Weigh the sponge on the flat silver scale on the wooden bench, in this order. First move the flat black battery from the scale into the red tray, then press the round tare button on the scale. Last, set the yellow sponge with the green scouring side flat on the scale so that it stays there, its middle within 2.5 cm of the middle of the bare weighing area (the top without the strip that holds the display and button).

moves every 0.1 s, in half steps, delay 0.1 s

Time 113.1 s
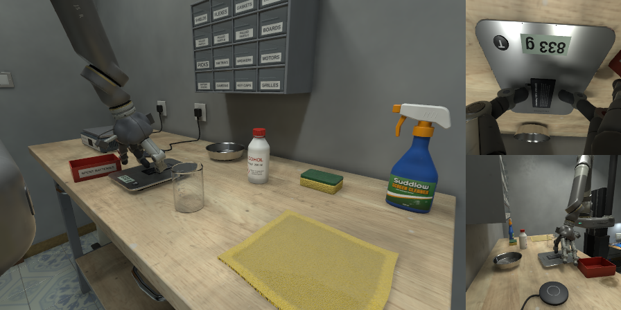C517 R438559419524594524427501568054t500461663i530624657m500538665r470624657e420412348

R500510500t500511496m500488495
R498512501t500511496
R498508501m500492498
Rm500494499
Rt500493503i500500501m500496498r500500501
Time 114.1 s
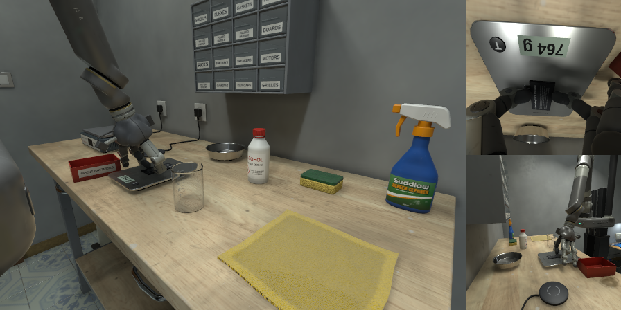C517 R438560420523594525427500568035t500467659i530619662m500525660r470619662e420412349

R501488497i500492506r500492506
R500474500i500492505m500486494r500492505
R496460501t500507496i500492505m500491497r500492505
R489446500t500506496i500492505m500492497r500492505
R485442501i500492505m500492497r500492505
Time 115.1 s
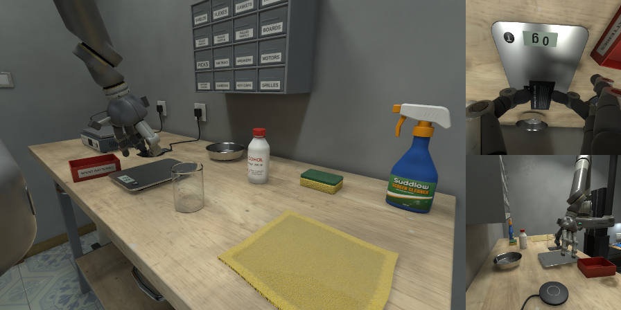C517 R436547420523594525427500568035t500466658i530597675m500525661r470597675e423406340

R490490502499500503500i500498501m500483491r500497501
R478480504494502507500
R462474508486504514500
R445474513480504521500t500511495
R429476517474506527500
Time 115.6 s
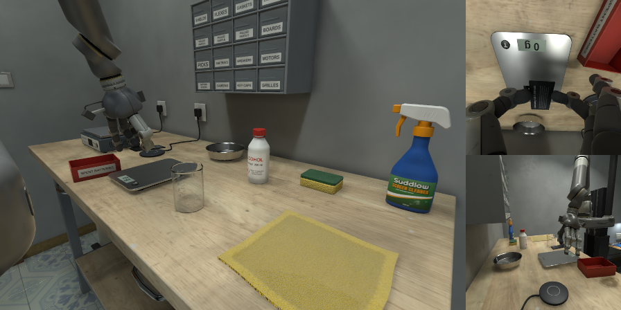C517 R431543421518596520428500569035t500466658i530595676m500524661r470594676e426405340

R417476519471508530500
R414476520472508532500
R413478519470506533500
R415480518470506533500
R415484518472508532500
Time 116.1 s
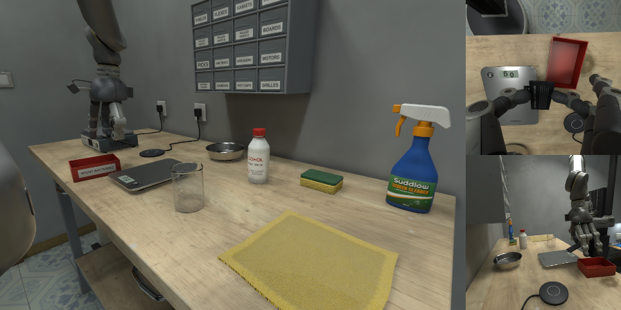C517 R406536425489599491433499574035t500466658i530595676m500524661r470594676e433413349

R423496517474508527500
R436508512481504522500
R462510506490502512500
hold
Rt500509496m500485492
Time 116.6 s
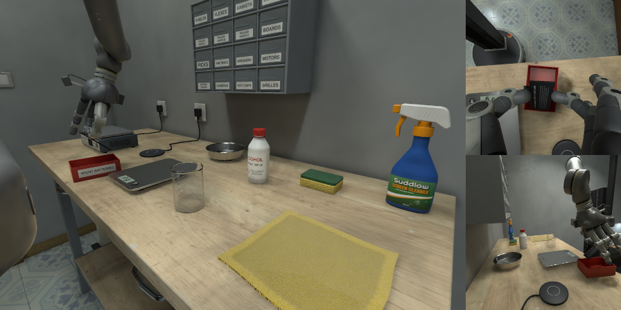C517 R389536428471592475436501577035t500466658i530595676m500524661r470594676e434425362

Rt500506497i500499501m500489495r500499500
R500504500t500505498m500491496
R500514500501502502500i500499500
R499526498r500501500
R499542498
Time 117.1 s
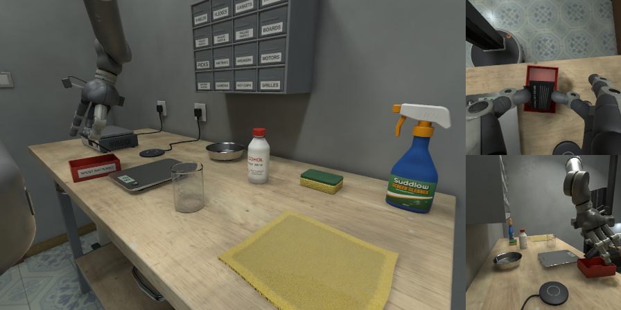C517 R389538428470592476437500578035t500466658i530594677m500524661r470593676e435426362

R499554498500502500500
R499554498
R501546497i500501500
R500532500t500506498m500489495
R500522500t500505498m500491496
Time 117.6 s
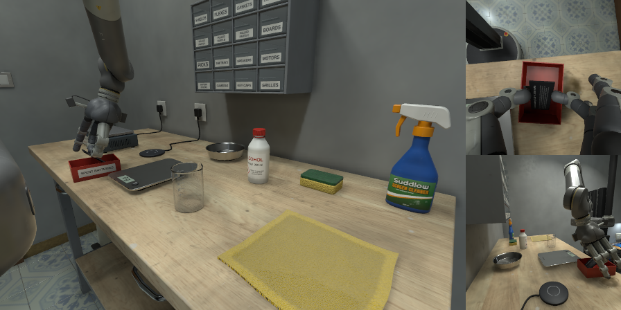C517 R389551428469592476438500578035t500466658i530594676m500524661r470595676e435432366

R500512500
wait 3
Rt500503499m500495498
Rt500501500m500499500
Rt500498503m500502500
Rt500497504m500503500
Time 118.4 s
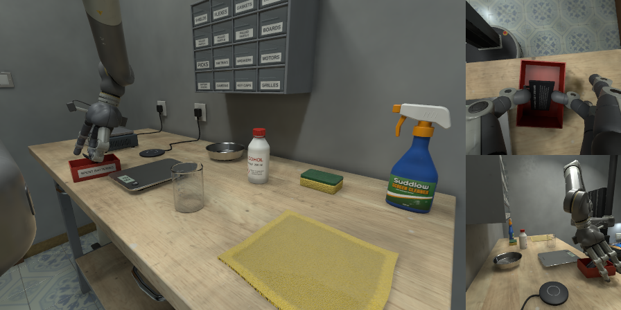C517 R389554428469592476438500578035t500466658i530595676m500524661r470595676e435433367

Rt500495508i500502499m500506500r500502499
Rt500497503i500515492m500510499r500515492
Rt500499499i500517491r500517491
Rt500501495i500517490r500517490
Rt500502494i500516489m500502499r500516489
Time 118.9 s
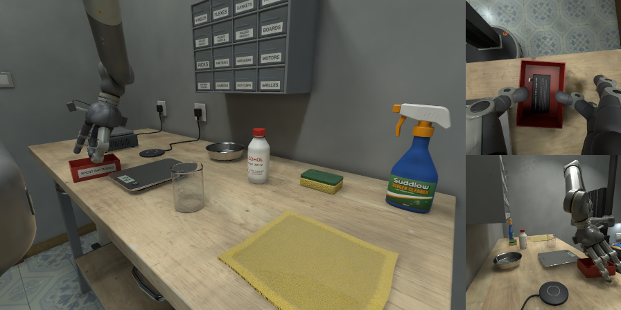C517 R389553428469592476438500578048t500462663i530606671m500533661r470605671e435433367

Rt500501496i500513490r500513490
Rr500510492
Ri500505496
Rr500503497
Ri500502498
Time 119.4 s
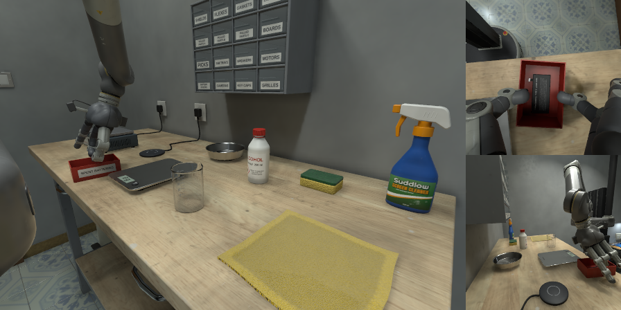C517 R389554428469592476438500578048t500464658i530623659m500535660r470623659e435433367

hold
R500494500
R502484499i500503497
R505470496502498499500
R512456491506494498500i500504496
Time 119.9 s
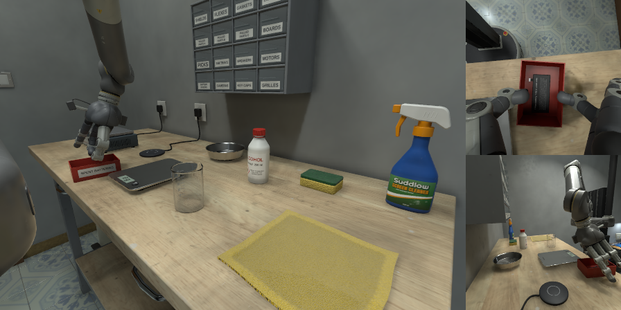C517 R389552428469592476438500578048t500463658i530622660m500535660r470624657e436432367

R526458479516486496500
R547474460528474494500
R564488450533468492500i500504496
R567496446532466490500
R565502447532466488500
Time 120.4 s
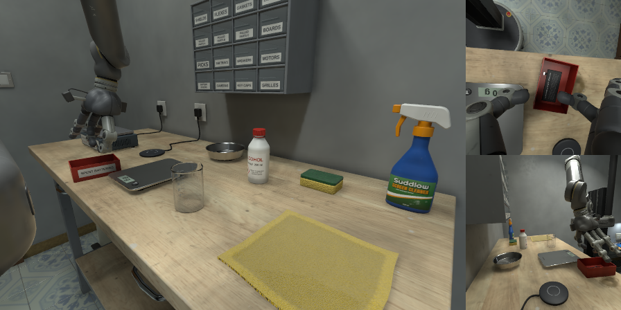C517 R399544420477597490425489565048t500463658i530622659m500535660r470624657e439417353

R565504447531466486500
R567502446530466482500
R567502446529466480500
R565504447528466478500
R568506448527468477500
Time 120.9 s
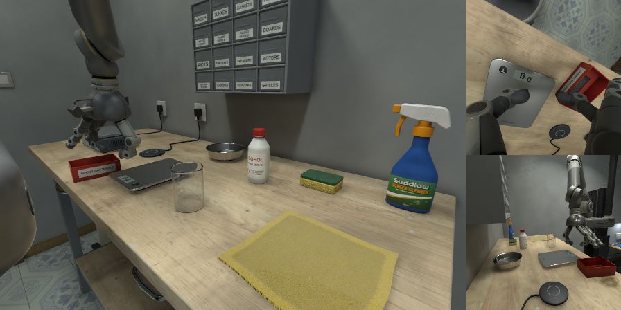C517 R418545406490599514406486532048t500463658i530622659m500535660r470624657e441403333

R564508450524472478500
R559512454519476482500
R545510466512486487500
R520504484504494494500
hold
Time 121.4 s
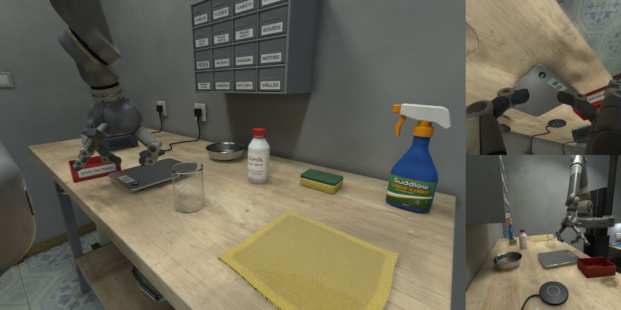C517 R434547394501595533400499507048t500463658i530622659m500535660r470624657e436396322

R503500501
hold
Rt500504503i500499500m500499503r500495504
Rt500521510i500476517m500493513r500478516
Rt500544513i500438530m500487524r500430533
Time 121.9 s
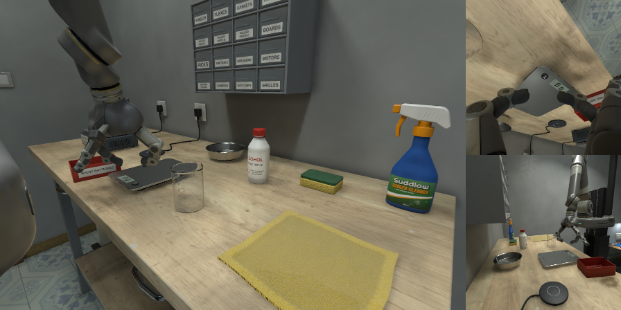C517 R435548393502595533400500506048t500464658i530621660m500535660r470624657e435396322

Rt500564506i500416527m500479524r500403529
Rt500572488i500420515m500483516r500409517
Rt500554483i500449504m500486505
Rt500535482i500474499m500489500
Rt500521485i500489498m500488499r500489498
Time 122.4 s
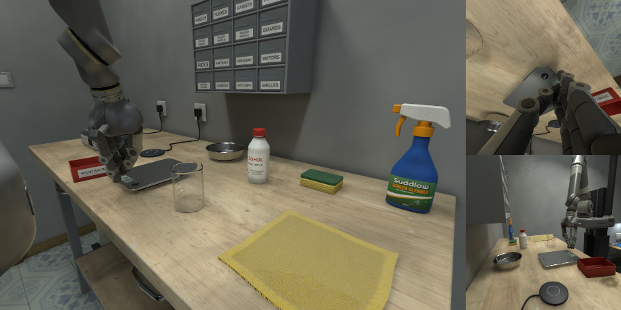C517 R435548393502595532400500506000t500522674i530529691m500536691r470522691e435396322

Rt500507493i500481489m500471489r500492490
Rt500490499i500488470m500469470r500493471
Rt500476503i500493451m500471450r500501452
Rt500475503i500508452m500480452r500509457
Rt500471508i500510474m500481461
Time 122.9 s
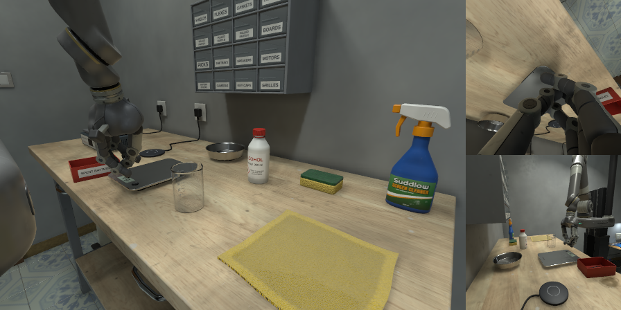C517 R435548393502595532400500506000t500524668i530502663m500537678r470502663e435396322

Rt500480506i500508492m500485474
Rt500491501i500505496m500499493r500505496
Rt500497500m500499495r500502495
R500508500t500500501m500498495
R500520500m500498495
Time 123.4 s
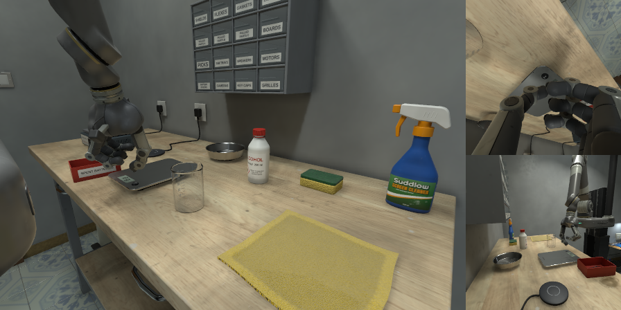C517 R435548393502595532400500506000t500497674i530513633m500518638r470514634e435396322

R500530500m500498497
R500532500t500501500
R500528500t500501500
R500522500m500499499
R500514500t500501501
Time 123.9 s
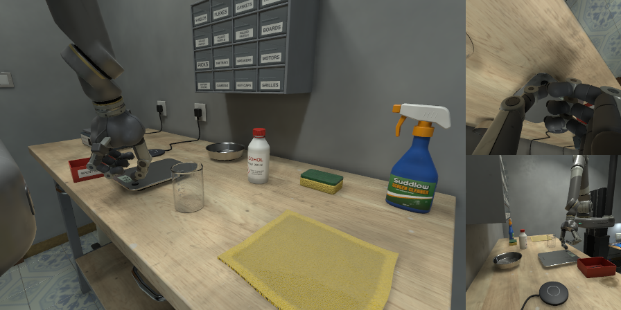C517 R435555393502595532400500506000t500498675i530514632m500516633r470514632e431400330

Rt500502501m500499499
Rt500502501
Rt500501501
Rt500500501
R498498501t500499502
R498488501
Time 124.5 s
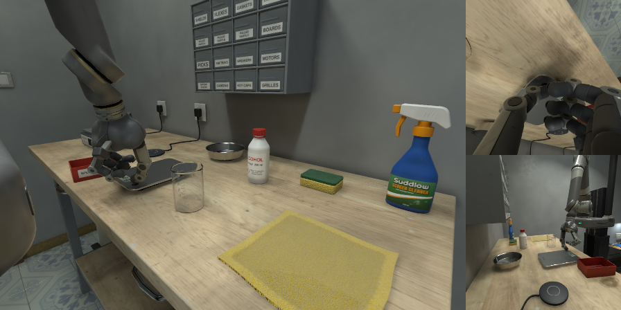C517 R435556393502595533400500506000t500501675i530514632m500515632r470514632e430400331

R500472500
R504456499
R510444498t500500499
R515440499e523478438
R511450502
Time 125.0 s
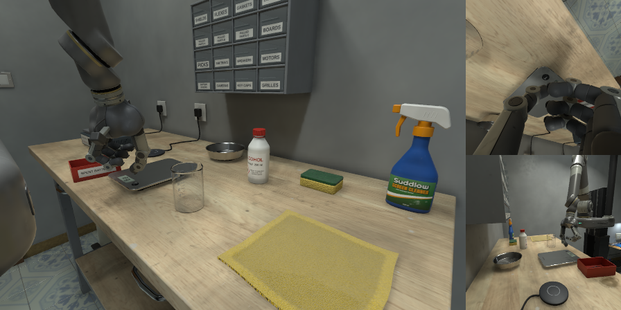C517 R436547393502594533400500506000t500500677i530514632m500515632r470514632e436396321

R503476501
hold
hold
hold
R500498500t500496502i500501504m500500504r500501504
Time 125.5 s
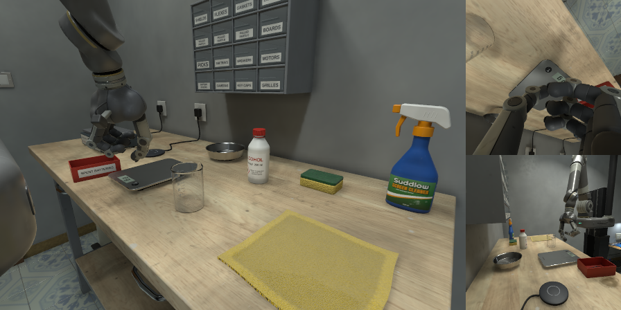C517 R437541393502595532400500506000t500500676i530514632m500515632r470514632e437394314

Rt500476508i500510523m500509523r500510523
Rt500444510i500537544m500537544r500538544
Rt500428504i500565542m500565541r500566542
Rt500432496i500562524m500561524r500562524
Rt500448489i500539505m500539505
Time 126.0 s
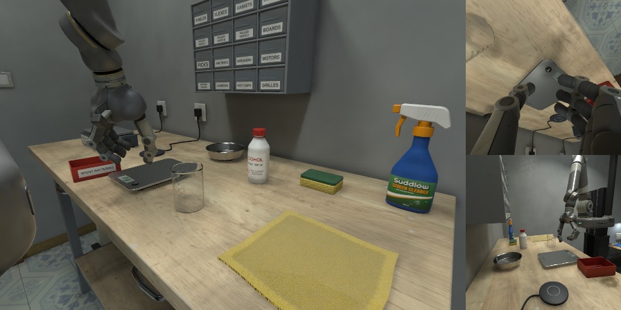C517 R437540393502595532400500506064t500459687i530546674m500546674r470546674e437394314

Ri500515499r500515499
Rt500485494i500509498m500509498r500509498
hold
R503496501t500505499i500494499m500495499r500494499
R509484507t500511500i500489500m500489500r500489500
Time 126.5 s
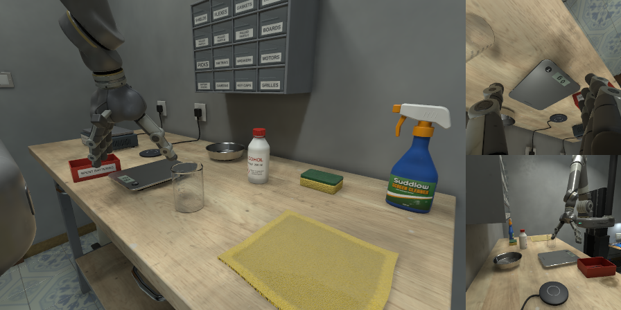C517 R437540393502595532400500506152t500409676i530589679m500589678r470589678e437394314

R524472517500502500500i500489500m500489500r500489500
R539462530500504500500t500510499i500490499m500490499r500489499
R553460544500508500500t500508499i500490499m500490499r500490499
R564460555500512500500t500507499i500496499m500496499r500496499
R573462556500514500500t500506500i500496500m500496500r500497500
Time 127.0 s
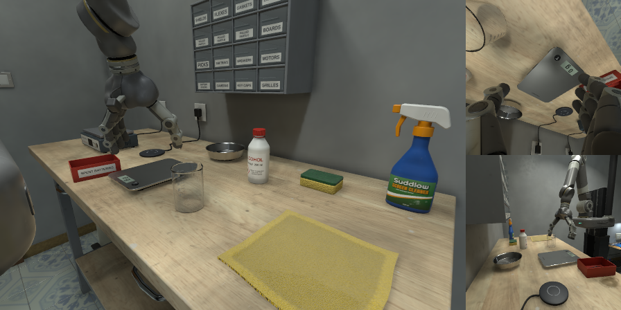C517 R446532400503595533400500509127t500422676i530573678m500573678r470572678e440393311

R581462548502514499500t500498500r500497500
R586464533502514499500t500498499r500498500
R590466510502516499500t500503499
R593468490501516497500t500503500i500498500m500498500r500499500
R592470473501516497500t500503500i500499500m500499500r500500501
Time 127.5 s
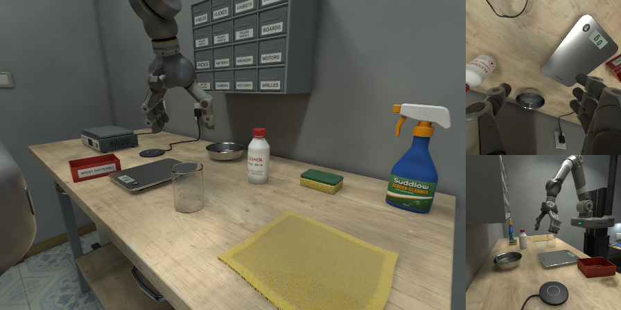C517 R468522410507594532403500523121t500425676i530569678m500569678r470569678e446395313

R590474461502516499500t500502500
R586478452500516500500
R584480446500514500500
R580482441501514497500
R580484439499516498500r500500499
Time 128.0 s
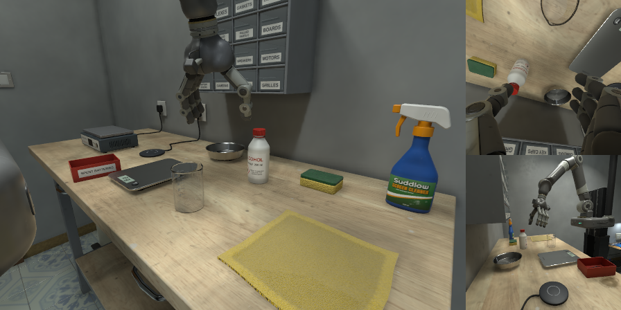C517 R493515399512594532407500537116t500429676i530569678m500568678r470569679e447393306

R580484441500516500500
R585490448500516500500
R588496451499516498500
R592504460499514498500
R594514472502514499500
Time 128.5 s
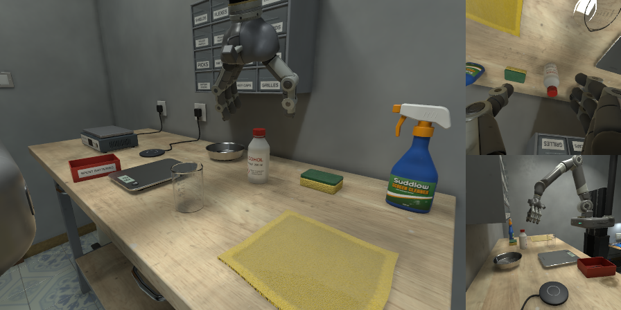C517 R516512384517594530414500550116t500429676i530569678m500568678r470569678e449393301

R594526487502516499500
R588540507499516498500
R579550527499516498500
R569558544501516497500
R561564552501514497500
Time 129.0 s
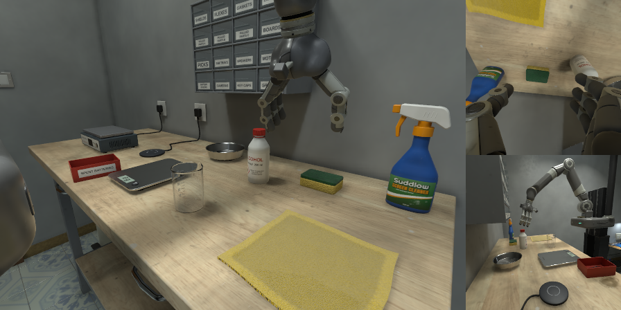C517 R541521383521594527422500562116t500429676i530569678m500568678r470569678e466400308

R557566553501508497500e555554565
R552566551501504497500
R540562542
R526548529
R509524513
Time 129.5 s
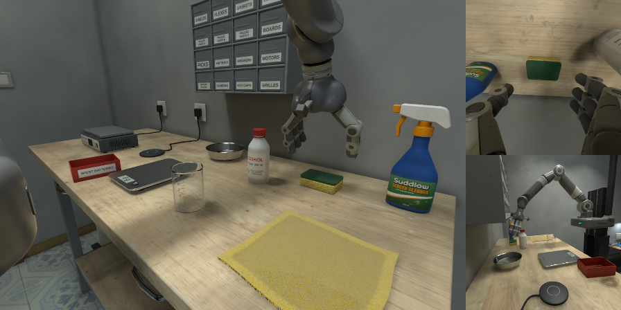C517 R556538395524594526427500568116t500429676i530569678m500568678r470569678e482415323

hold
R498498501
hold
R500508500t500501500i500499500m500499500r500498500
R498526501499500503500t500505501i500498501m500497501r500497501
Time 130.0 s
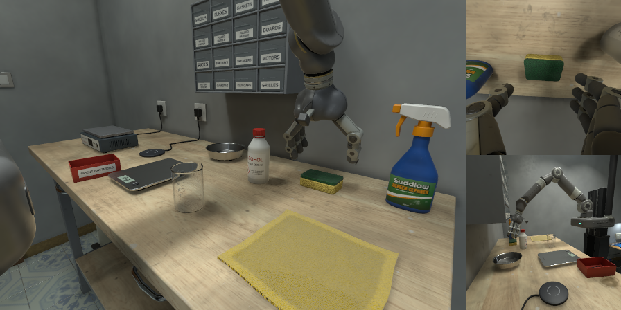C517 R558541397525593526426500568116t500429676i530569678m500568678r470569678e484417325

R498546501497502503500t500501500i500499500m500499500r500498500
R498560501497502503500t500504500i500498500m500498500r500497500
R498560501497500503500t500504500i500498500m500498500r500498500
R498546501t500501500m500499500r500499500
R498528501m500499500r500499500
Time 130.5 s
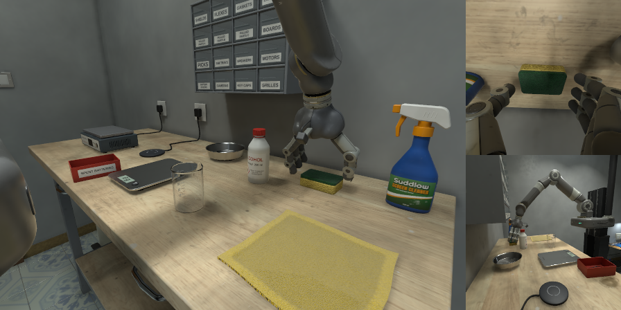C517 R557554397522595524427500568110t500433676i530566678m500566678r470565678e488424329

R497512499r500501500
Rr500501500
hold
hold
Rt500507500i500493500m500493500r500492500
Rt500512500i500489500m500488500r500488500
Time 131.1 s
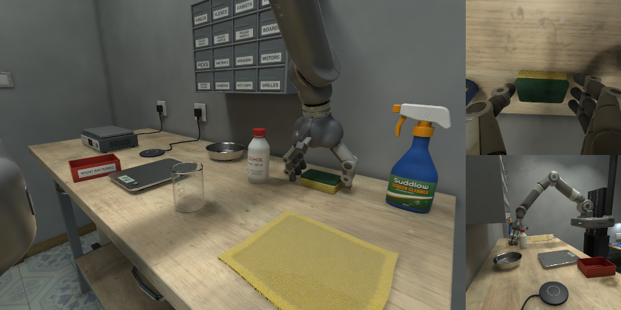C517 R557558397522595524427500568110t500433676i530566678m500565678r470566678e489425330

Ri500489500m500488500r500488500
Rt500508500i500491500m500495500r500495500
Rt500505500i500496500m500495500r500495500
Rt500494500i500500499m500499500r500499500
Rt500498500i500498500m500496500r500496500
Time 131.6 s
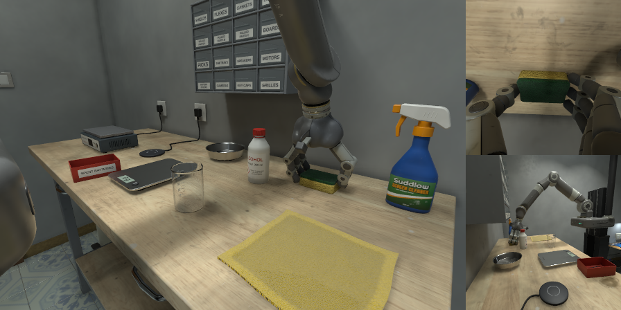C517 R557558397522595524427500568089t500443676i530554678m500555678r470554678e489425330

Rt500501500i500496500m500495500r500495500
R500496500
R500484500t500505500i500496500m500495500r500496500
R500470500i500496500m500496500r500496500
R500454500t500505500m500496500
